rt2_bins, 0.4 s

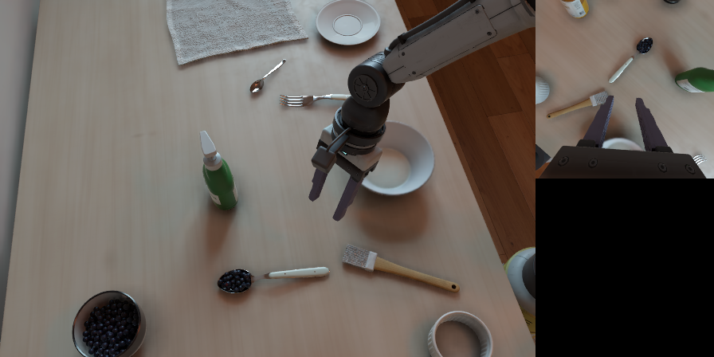R 411 193 135, 8 33 -94, 97 -23 0, 40. Camera 274 498 828, 31 -37 -88, -85 -52 -7

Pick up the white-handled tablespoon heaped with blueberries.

0 131 177 86 147 123 35 128
